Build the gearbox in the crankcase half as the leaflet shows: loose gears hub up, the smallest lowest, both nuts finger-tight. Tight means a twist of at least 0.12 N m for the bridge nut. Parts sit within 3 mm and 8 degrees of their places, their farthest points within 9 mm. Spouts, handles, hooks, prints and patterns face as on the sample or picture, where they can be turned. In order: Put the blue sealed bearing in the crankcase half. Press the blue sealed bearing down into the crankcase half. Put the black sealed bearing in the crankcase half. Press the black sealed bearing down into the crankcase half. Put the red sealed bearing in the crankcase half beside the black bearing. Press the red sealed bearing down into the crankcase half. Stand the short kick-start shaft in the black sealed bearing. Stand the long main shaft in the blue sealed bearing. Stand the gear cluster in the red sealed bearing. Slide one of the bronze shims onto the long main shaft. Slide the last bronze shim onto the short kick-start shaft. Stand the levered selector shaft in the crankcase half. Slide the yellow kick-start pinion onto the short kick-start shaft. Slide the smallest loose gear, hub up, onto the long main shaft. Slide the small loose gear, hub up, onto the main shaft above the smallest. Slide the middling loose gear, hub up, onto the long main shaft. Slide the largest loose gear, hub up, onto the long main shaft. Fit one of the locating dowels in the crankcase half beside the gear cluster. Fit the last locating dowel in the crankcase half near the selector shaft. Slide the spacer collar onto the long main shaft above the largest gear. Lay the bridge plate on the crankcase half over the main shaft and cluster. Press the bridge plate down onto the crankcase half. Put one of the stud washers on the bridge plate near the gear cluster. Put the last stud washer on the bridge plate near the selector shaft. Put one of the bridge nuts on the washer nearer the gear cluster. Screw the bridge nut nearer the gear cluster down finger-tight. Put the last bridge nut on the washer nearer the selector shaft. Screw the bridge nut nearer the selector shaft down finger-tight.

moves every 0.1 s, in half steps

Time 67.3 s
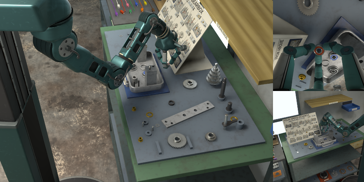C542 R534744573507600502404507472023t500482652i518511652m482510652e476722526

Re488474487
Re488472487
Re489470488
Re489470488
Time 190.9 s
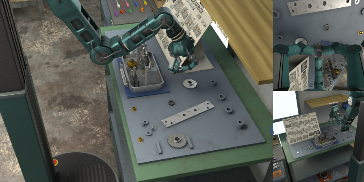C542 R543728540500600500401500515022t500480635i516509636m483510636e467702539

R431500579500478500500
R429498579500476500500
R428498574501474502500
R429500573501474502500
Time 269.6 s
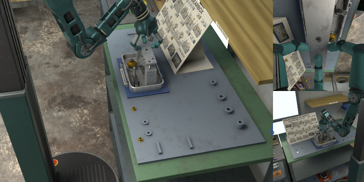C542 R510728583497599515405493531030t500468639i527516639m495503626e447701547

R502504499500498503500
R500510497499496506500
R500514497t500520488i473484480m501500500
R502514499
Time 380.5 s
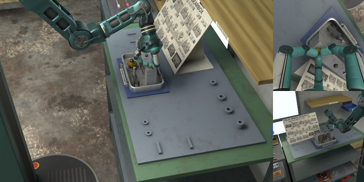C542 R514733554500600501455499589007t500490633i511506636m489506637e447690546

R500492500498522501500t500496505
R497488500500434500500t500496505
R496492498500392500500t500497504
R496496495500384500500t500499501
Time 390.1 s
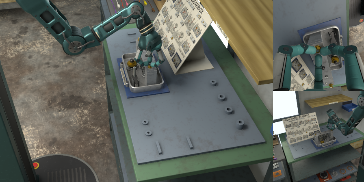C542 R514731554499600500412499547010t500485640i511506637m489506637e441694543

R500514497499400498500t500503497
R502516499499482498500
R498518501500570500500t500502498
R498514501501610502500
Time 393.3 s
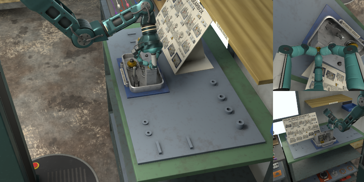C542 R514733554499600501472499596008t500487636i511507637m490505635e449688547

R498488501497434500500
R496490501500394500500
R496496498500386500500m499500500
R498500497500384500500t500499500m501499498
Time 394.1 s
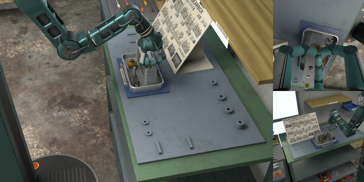C542 R514731554500600500400500508008t500488636i511506637m489506637e437696538

hold
R500506500
R500514500500510500500
R500518500498550501500
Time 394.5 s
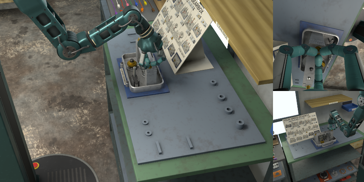C542 R514733554500600500401500516008t500489635i511506637m489506637e437696538

R498518501498594501500
R498516501498614501500t500498503
R498512501500618503500
R501506502500618503500
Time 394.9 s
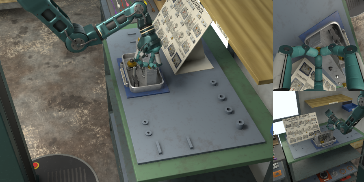C542 R514733554500600501445499584008t500489634i511506636m489507637e444692544

R500500500498604501500t500497505
R500494500498522501500
R498490501500432503500t500496505
R497492500500390500500
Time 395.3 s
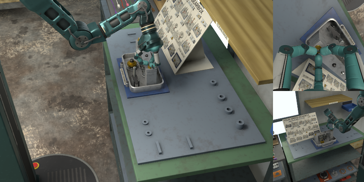C542 R514732554499600500441499581009t500486638i511506637m489506637e446690546

R498496497500384500500
R498504497500384500500t500501499
R500512497502400499500t500502498
R502516499500480497500t500502497
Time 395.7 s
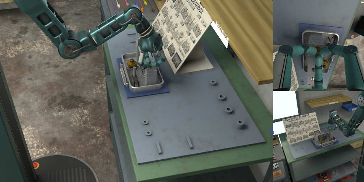C542 R514733554499600500402499520009t500487638i511506637m490506636e438696539

R498518501500568500500t500502498
R497516502498610501500
R498514501498620501500
R500506500500622503500t500502499m498501504
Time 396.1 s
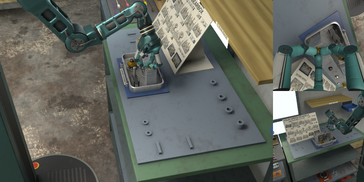C542 R514733554500600501444499583008t500487636i511506636m491505634e443692544

R500500500498606504500
R500494500497522502500m497502504
R498488501497434500500m497502504
R496490501500392500500t500502499i498499499
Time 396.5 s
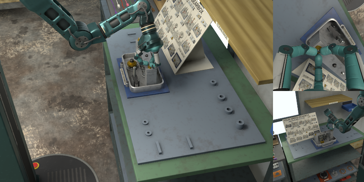C542 R514732554499600501441499581009t500488636i511506637m489507638e446690546

R496496498500384500500t500501500m499500501
R498506497500384500500t500500501m501500499
R500512497499400498500t500499501i501500500m501499498
R503516498499482498500
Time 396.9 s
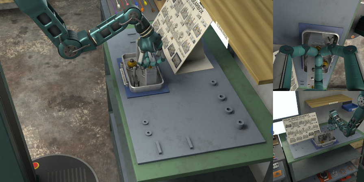C542 R514733554500600500402500520007t500489635i510506636m489506637e437696540

R500518500500570500500
R498516501501610502500t500498502
R498514501500620503500t500497503
R498508501497622502500i502501503
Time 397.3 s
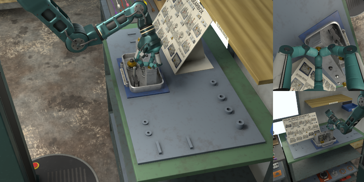C542 R514733554500600501445499583007t500489634i510506634m489506637e444692544

R500500500497604502500t500497504
R500494500498522501500t500496504i502501504
R497490500498434501500i502501503
R494492499500392500500t500497503
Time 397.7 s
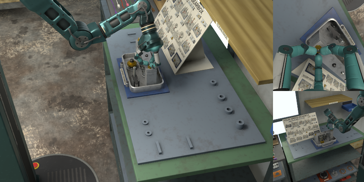C542 R514732554499600500441499581010t500486638i511507638m489506636e446690546

R495496496500384500500t500500501i500500499
R498506497500384500500t500502499
R500514497500400497500t500502498
R502516499500482497500
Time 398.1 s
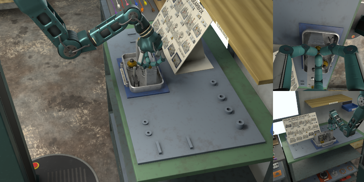C542 R514733554500600500402500520008t500488636i511506637m489506637e437696539

R500518500500570500500
R498516501500610503500
R498512501500620503500i499500500
R498506501498622504500
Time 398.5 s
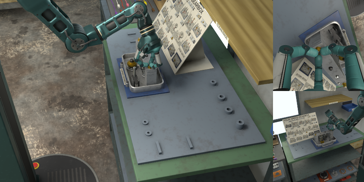C542 R514733554500600501445499584008t500490633i511507637m489506636e443692544

R498498501497604502500t500497505
R498492501498522501500
R497488500498434501500t500496505
R496492498498392501500
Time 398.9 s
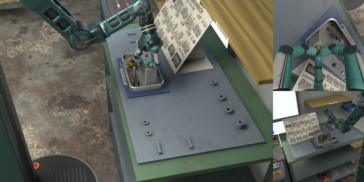C542 R514732554499600500441499581009t500486638i511506637m489506636e446690546

R495496496500384500500t500499500
R498506497500384500500t500501498
R500514497500400497500t500502498
R502516499500482497500
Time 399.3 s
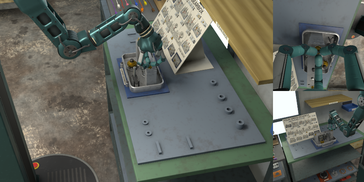C542 R514733554500600500402500520008t500488635i511506637m489506636e437696539

R500518500500570500500
R498516501500610503500
R497512502500620503500
R498506501500622503500t500497504
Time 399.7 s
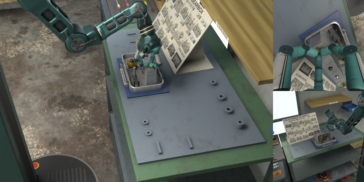C542 R514733554500600501445499583007t500489634i511506637m489506636e443692544

R500500500497604502500
R498492501497522502500t500496505
R498488501498434501500
R496492498500392500500t500497503
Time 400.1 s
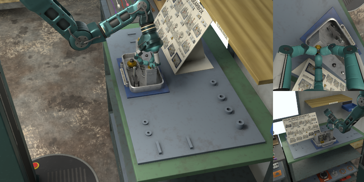C542 R514732554499600500441499581009t500486638i511506637m489506636e446690546

R495496496500384500500t500499500
R498504497500384500500t500501498
R502514499499400498500t500502498
R502518499499482498500
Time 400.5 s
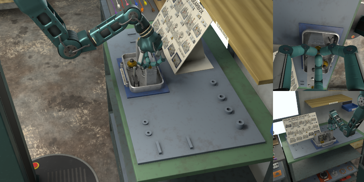C542 R514733554499600500402500521008t500487636i511506637m489506636e437696540

R500518500500570500500
R498516501501610502500
R498512501500618503500
R498506501498620504500t500497504
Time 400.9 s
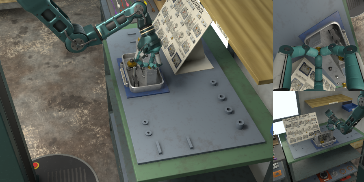C542 R514733554500600501444499583007t500489634i511506636m489506636e443692544

R498500501497606502500
R498492501498524501500t500497505
R498488501498434501500t500497505
R496492498500394500500t500497503
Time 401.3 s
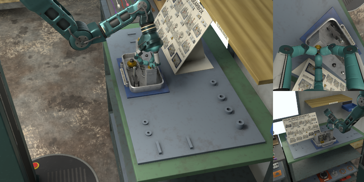C542 R514732554499600501450499587009t500487638i511506637m489506636e446690546

R495496496500384500500t500499500
R498498497500384500500t500501498
R500500497499390498500
R503500498500432497500
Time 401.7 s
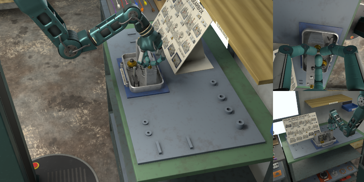C542 R514731554499600499401500512009t500487637i511506637m489506636e437696539

R502500499502476499500t500501499
hold
hold
R500508500
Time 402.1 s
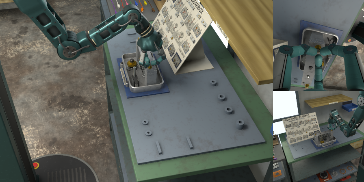C542 R514731554500600500400500508008t500488637i511506637m489506636e437696538

R502516499500508500500
R500518500498550501500
R498516501498594501500
R498516501498614501500
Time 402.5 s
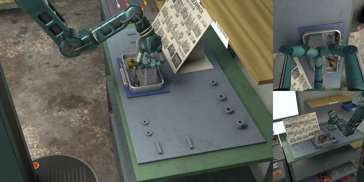C542 R514733554500600500414500552007t500489634i511506636m489506636e439695541

R498512501500618503500t500498504
R501506502500620503500t500497504
R501500502498604501500t500497505
R500492500498520501500t500496505
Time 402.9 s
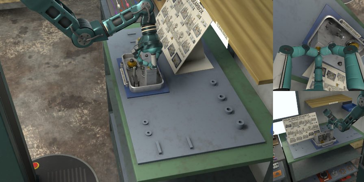C542 R514733554500600501472499596007t500489635i511506637m489506636e449688547

R498490501498432501500t500496505
R497492500500392500500
R496496498500382500500
R498504497500382500500t500501498
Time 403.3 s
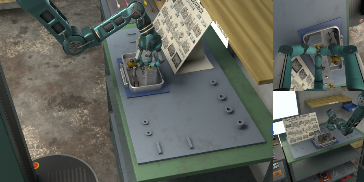C542 R514732554499600500418499557010t500486639i511506637m489506636e441694543

R500514497502400499500t500502497
R502518499502482499500
R500516500500570500500
R498514501498610501500t500501500
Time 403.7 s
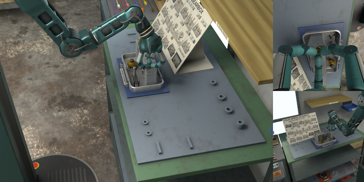C542 R514734554500600501414499552009t500487636i511506636m489506636e439695541

R500510503498620501500
R500502503498622501500
R500494500498604501500
R500488500498522501500t500502500
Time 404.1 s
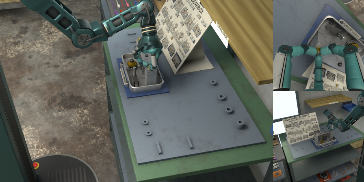C542 R514733554500600501472499596009t500487637i512507637m489507637e449689547

R498484501498434501500m501499500
R496488501500392500500
R496496498499384498500
R498506497499384498500t500499500
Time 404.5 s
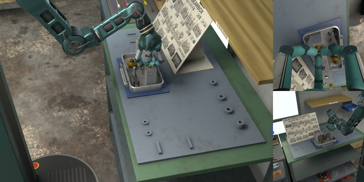C542 R514732554499600500412499547007t500489636i511506637m490506637e441694543

R500514497500400500500
R503516498500482500500
R500518500500570500500
R498516501500610500500
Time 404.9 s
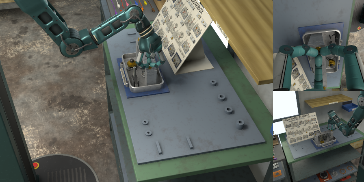C542 R514733554500600501414500552007t500489634i511506636m489506637e439695541

R498514501498618501500t500497504
R501506502498620504500
R500500500498604504500t500497505
R500494500498522501500t500496505
